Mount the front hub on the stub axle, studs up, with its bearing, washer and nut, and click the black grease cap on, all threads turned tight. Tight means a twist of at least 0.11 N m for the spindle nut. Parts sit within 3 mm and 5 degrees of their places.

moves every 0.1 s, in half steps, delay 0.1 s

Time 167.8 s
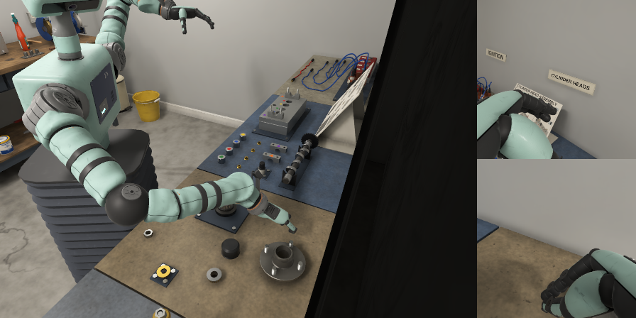C535 R533673408527589537581500441007t511536604i518543606m503568605e441615367 L467559516548552429414511450081t513510603i518411604m503411605e380545594

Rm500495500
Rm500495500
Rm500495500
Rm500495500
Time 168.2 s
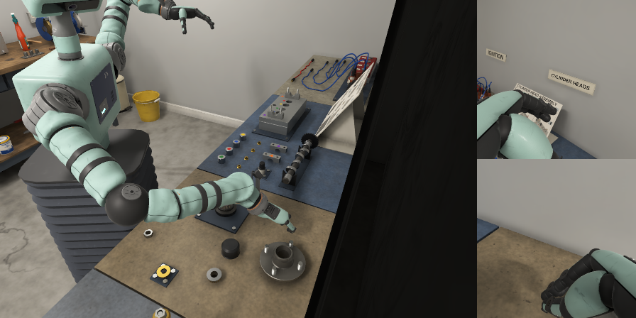C535 R533673408527589537581500441004t511536604i518543606m503561605e441615367 L467559516548552429414511450081t513510603i518411604m503411605e380545594

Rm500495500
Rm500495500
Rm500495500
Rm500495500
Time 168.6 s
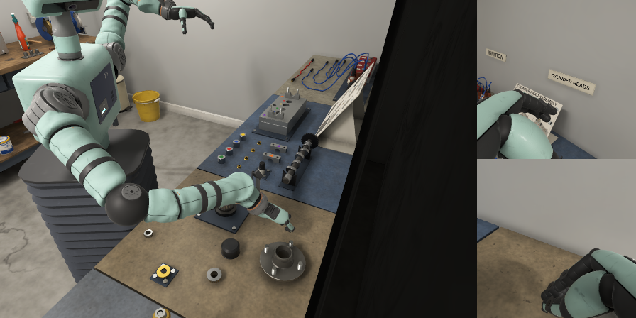C535 R533673408527589537581500441001t511536604i518543606m504555605e441615367 L467559516548552429414511450081t513510603i518411604m503411605e380545594

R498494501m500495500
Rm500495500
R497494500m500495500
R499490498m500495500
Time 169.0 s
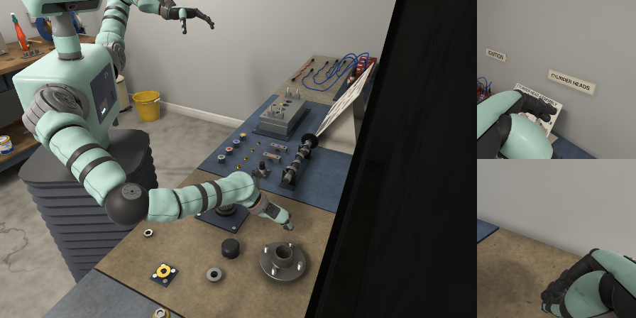C535 R533673408527589537581500441000t511536604i518543606m504549605e441615367 L467559516548552429414511450081t513510603i518411604m503411605e380545594

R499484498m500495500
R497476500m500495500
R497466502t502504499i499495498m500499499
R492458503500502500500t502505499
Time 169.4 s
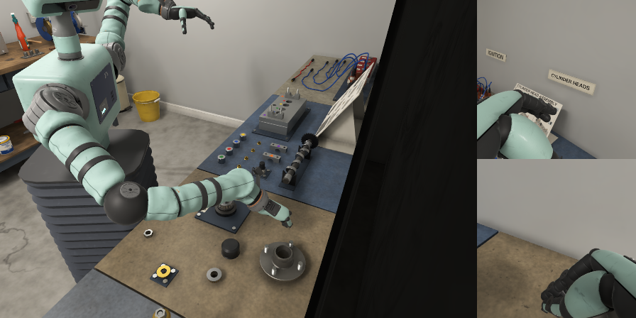C535 R533669408527589537581500441000t511536604i518543606m504544606e441613366 L467559516548552429414511450081t513510603i518411604m503411605e380545594

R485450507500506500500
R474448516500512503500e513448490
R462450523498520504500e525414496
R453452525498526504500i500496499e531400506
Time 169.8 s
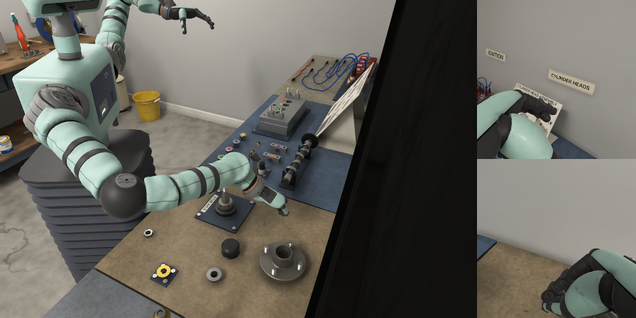C535 R529659410529589534576500435000t511536605i517543606m503545605e442605363 L467559516548552429414511450081t513510603i518411604m503411605e380545594

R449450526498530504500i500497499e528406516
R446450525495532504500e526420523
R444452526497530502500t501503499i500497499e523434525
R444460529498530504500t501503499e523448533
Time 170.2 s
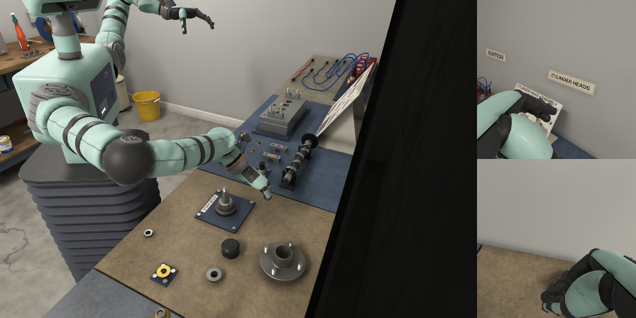C535 R518649416534590526560500420000t511536605i518542605m503545605e448586366 L467559516548552429414511450081t513510603i518411604m503411605e380544594

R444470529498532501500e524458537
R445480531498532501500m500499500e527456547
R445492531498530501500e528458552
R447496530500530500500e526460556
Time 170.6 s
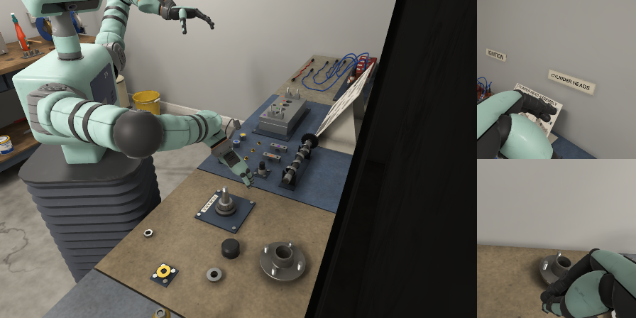C535 R506643422539591517540500408000t511536605i518541605m503545605e453575373 L467559516548552429414512450081t513510603i518411604m503411605e380544594

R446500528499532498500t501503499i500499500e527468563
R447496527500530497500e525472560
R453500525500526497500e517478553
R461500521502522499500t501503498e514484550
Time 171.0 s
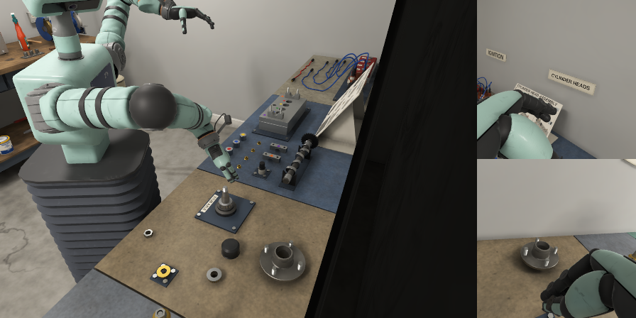C535 R495644427543590508518500402000t511536604i518543606m503545605e458568385 L467559517548552429414511450081t513510603i518411604m503411605e380544594

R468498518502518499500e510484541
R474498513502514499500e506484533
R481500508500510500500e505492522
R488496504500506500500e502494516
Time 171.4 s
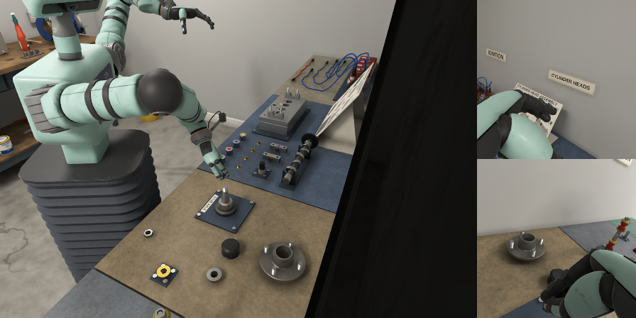C535 R489644431545589503506500400000t511536603i518543606m503545605e460564395 L467559517548552429414511450081t513510603i518411604m503411605e380545594

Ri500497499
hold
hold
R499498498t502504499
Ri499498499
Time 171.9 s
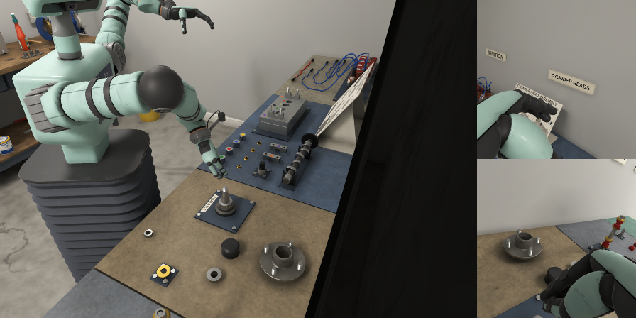C535 R488644431545589502504500400000t511536603i519542606m503545605e460563397 L467559516548552429414511450081t513510603i518411604m503411605e380545594

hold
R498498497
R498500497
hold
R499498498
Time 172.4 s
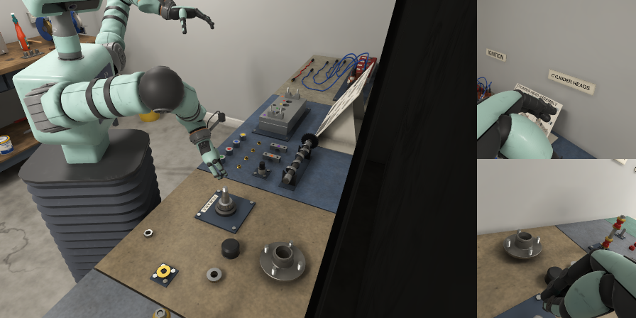C535 R488644431545589502504500400000t511537604i518543605m503545605e460563396 L467559517548552429414511450081t513510603i518411604m503411605e380545594

hold
R500496497t501503499
R508496484t501492502i501508502m500509502
R517498463t500470503i503529503m500524503
R531498442t501455500i502542499m500541500
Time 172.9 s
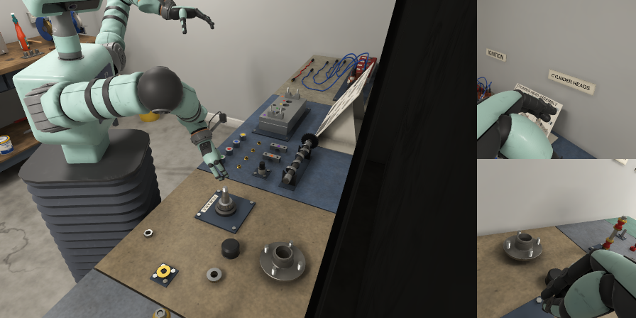C535 R490644429545589502504500400002t512533604i519547607m503549606e460563395 L467559517548552429414511450081t513510603i518411604m503411605e380545594

R541498426t501461497i499537496m500533499
R545498415m500522497
R550498412499498498500t501491498i497509498
R550500412
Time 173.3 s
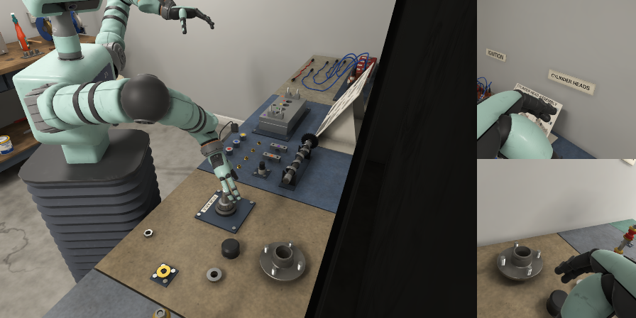C535 R500644412545589502504500400080t513491604i519588604m503587606e455563384 L467559516548552429414511450081t513510603i518411604m503411605e380545594

R550504412t500499500i499500500
R549508410
R550510412
R546510420
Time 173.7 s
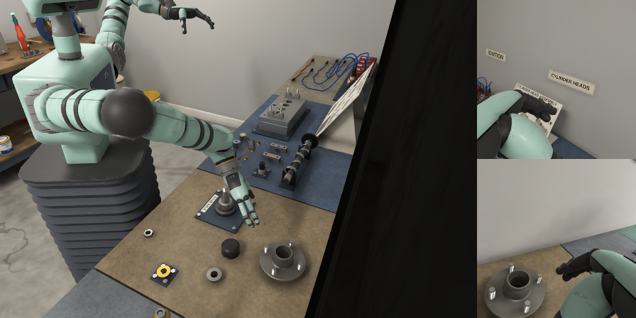C535 R511646393545589502505500400080t513489603i518588605m503589605e450565373 L467559516548552429414511450081t513510603i518411604m503411605e380545594

R538508432
R529506449
R519504467
R508500484
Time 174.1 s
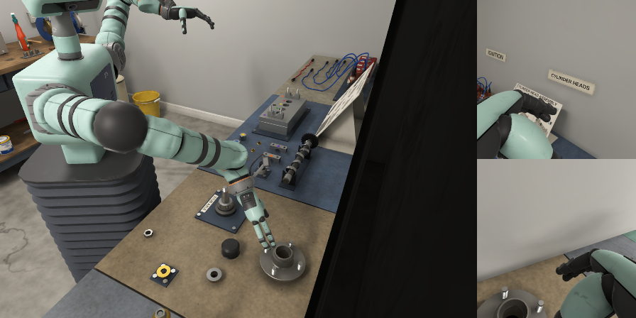C535 R519649379545589502505500400080t513489603i518588605m503589605e447568368 L467559516548552429414511450081t513510603i518411604m503411605e380545594

hold
R498496501
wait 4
R497496502
hold
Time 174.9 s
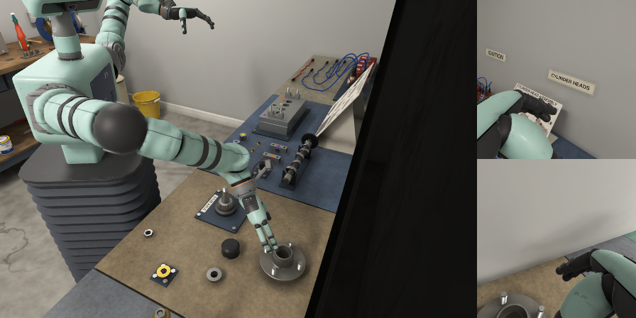C535 R520649378546589502505500400080t513489603i518588605m503589605e447569368 L467559516548552429414511450081t513510603i518411604m503411605e380545594

hold
R508518501t500502501i500497501m500498500
R521542501t500507501i500492501m500492500
R530558502t500511501i500489500m500488500
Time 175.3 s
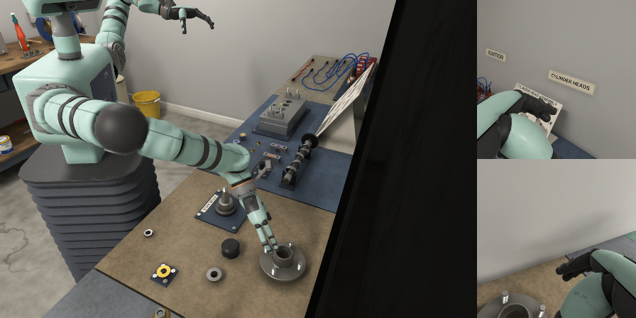C535 R521651378546589502505500400080t513490603i518587605m503589605e448571368 L466559516548552429414512450081t513510603i518411604m503411605e380545594

R532566502t500507501m500490500
R527566502500498497500t500505500m500495500
R517558502t500504500m500498500
R508544501t500512501i500495501m500496500
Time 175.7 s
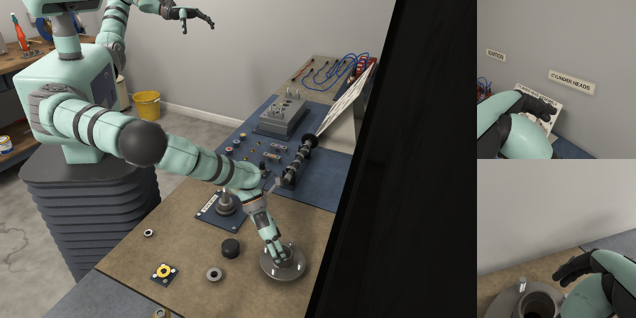C535 R528665378546589502505500400064t513499605i517576605m503577605e454582374 L467559516548552429414511450081t513510603i518411604m503411605e380545594

R500532500t500501500i500501500m500499500
R497516500500500500500t500499500i500501500
hold
hold
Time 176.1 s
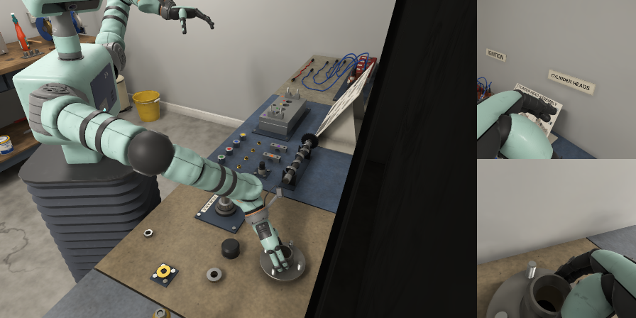C535 R529673379546589503505500400059t513504605i517575605m503576605e455589377 L467559516548552429414511450081t513510603i518411604m503411605e380545594

hold
Rt500503500i500495500m500495500
hold
Ri500495500m500495500
Rt500503500i501500500m500495500
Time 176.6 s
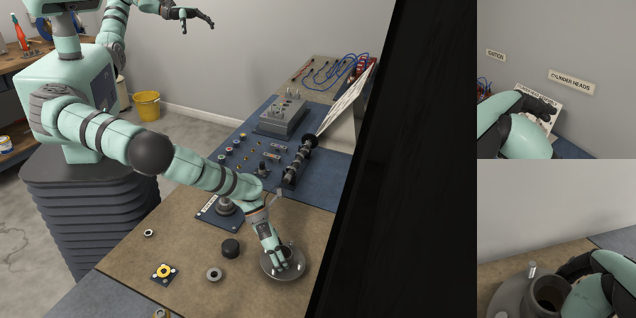C535 R529673378546589502505500400054t513505605i518572605m503572605e455589377 L467559516548552429414511450081t513510603i518411604m503411605e380545594

Ri500501500m500499500
Rt500503500m500501500
Rt501516499i499488500m500494499
Rt502534492i499475496m500486497
Rt504547483i499467491m500480495
hold
Rt505547482i499466490m501479495
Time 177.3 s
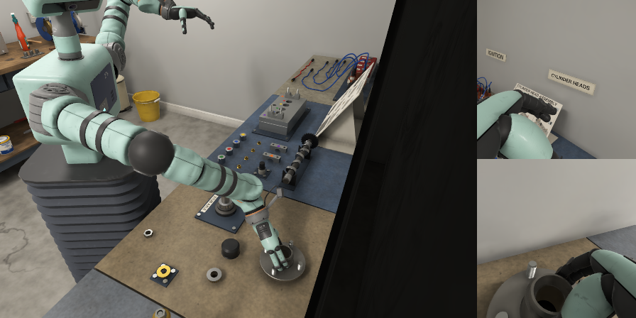C535 R529673379546589503505500400048t513509605i517570605m503570605e455589377 L467559516548552429414511450081t513510603i518411604m503411605e380545594

Rt505547481i500466490
hold
R497496500
R498494501t503543484i498470491m502482495
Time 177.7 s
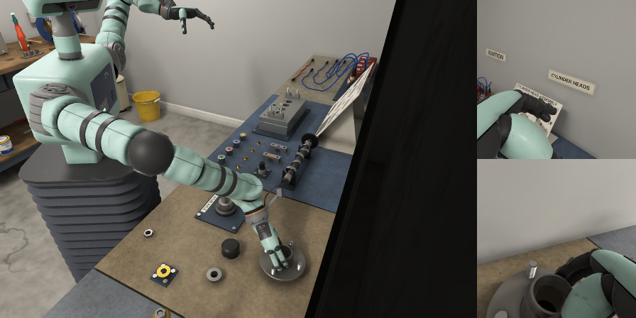C535 R529673379546589502505500400047t513509605i519569605m502569605e455589377 L467559516548552429414511450081t513510603i518411604m503411605e380545594

R498492501t504547481i497467490m502480495
R497488500
R497480500
R496470501i497468490
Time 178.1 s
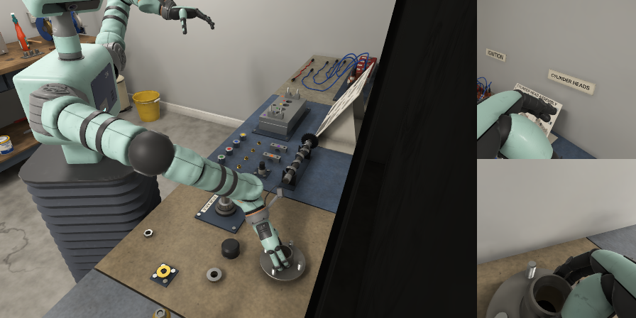C535 R529673378546589503505500400047t513509605i520569606m503569605e455588377 L467559516548552429414511450081t513510603i518411604m503411605e380545594

R497456502
R492446509499502498500
R482436517500506500500t510547481m501479494
R474438528500510500500
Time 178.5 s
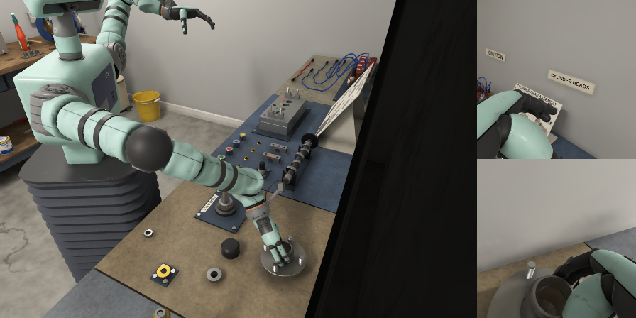C535 R529667379546589502505500400047t509509604i519568605m503570606e455584375 L467559516548552429414511450081t513510603i518411604m503411605e380545595

R465448543500514503500
R458452554500518503500
R453452560501522502500
R451452564501524502500t510548481
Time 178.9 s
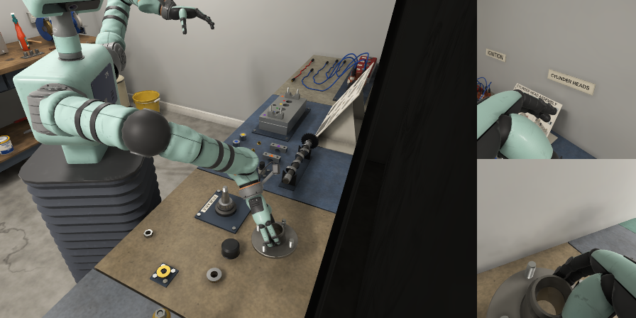C535 R523657387545589498494500400047t510509605i519568605m503570606e455575377 L467559516548552429414511450081t513510603i518411604m503411605e380545595

R450452566500524503500
R448452567498524501500
R448456567500524500500
R447460568500524500500
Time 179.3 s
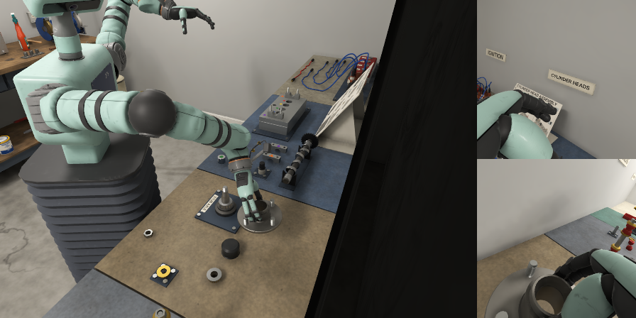C535 R512649400543590490477500403047t514509605i519569605m503569606e457569384 L467559516548552429414511450081t513510603i518411604m503411605e380545595

R445468569500524500500
R445476569500526500500
R447484568500526500500
R450490566499524498500
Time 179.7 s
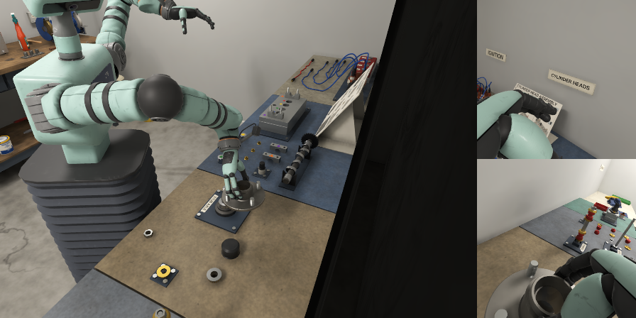C535 R501644414540590482459500409047t515509605i518568605m503569606e460565394 L467559516548552429414511450081t513510603i518411604m503411605e380545595

R455492559499522498500
R460494550499518498500
R466494540500514500500
R472492530502512499500
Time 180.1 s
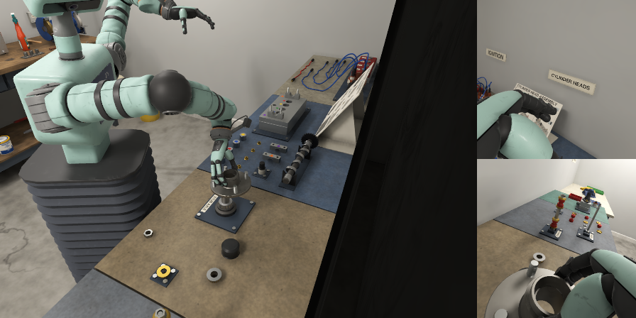C535 R492644427538589475445500417047t515509605i518568605m503569606e463567403 L467559516548552429414511450081t513510603i518411604m503411605e380545595

R479490519500508497500t504548481m501481494
R486492511500504500500
hold
R496490501
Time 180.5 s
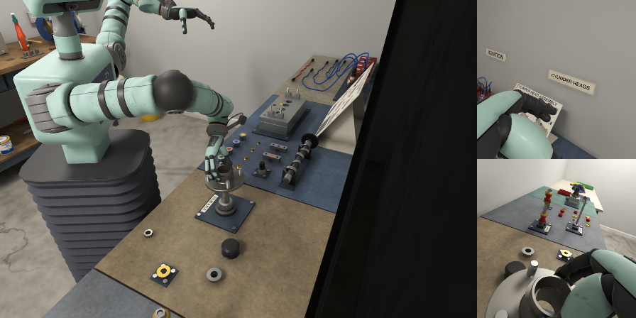C535 R488644432537589472440500420047t513509605i518568605m503569606e463569407 L467559516548552429414511450081t513510603i518411604m503411605e380545595

hold
hold
hold
hold
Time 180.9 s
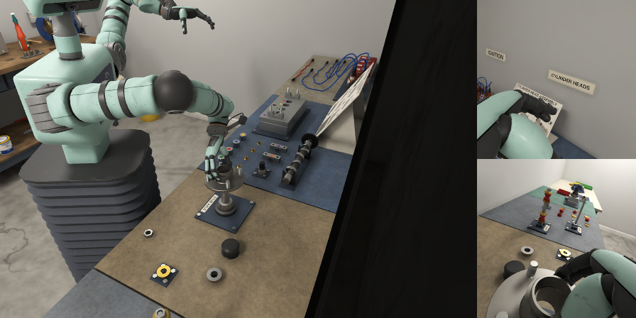C535 R488644432536589472440500420047t513509605i518568605m503569606e463569407 L467559516548552429414511450081t513510603i518411604m503411605e380545595

R493490498
hold
hold
hold
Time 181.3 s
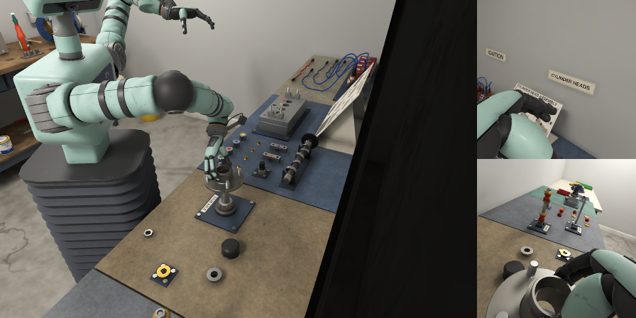C535 R488644431536589472440500420047t513509605i518568605m503569606e463569406 L467559516548552429414511450081t513510603i518411604m503411605e380545595

R499492498502500503500
R500500497505500506500e503518490
R499518498504500505500e504528492
R497536500e506534508
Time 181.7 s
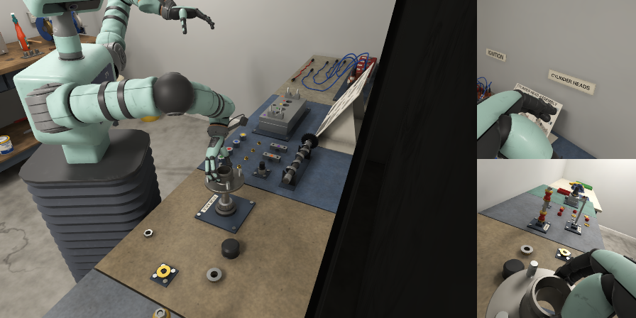C535 R489645431534590474439500420047t513509605i518568605m503569606e464570405 L467559517548552429414511450081t513510603i518411604m503411605e380545595

R497544500e506538511
R496544501e505540509
R496538501e503536508
R494528499e502526506
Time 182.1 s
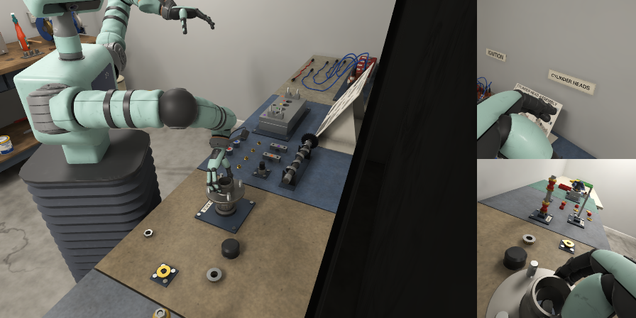C535 R489657431533591474440499420047t513509605i518568605m503569606e465579406 L467559516548552429414511450081t513510603i518411604m503411605e380545595

R494518499e501518504
R496508501e500512503
R496504501e501508507
R496504501e501508504
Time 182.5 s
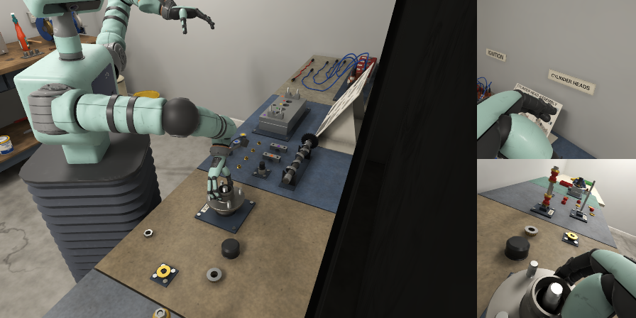C535 R489664431533591474439500420047t513509605i518568605m503569606e465585407 L467559516548552429414511450081t513510603i518411604m503411605e380545595

R496498501e500506500
Re501498504
hold
hold
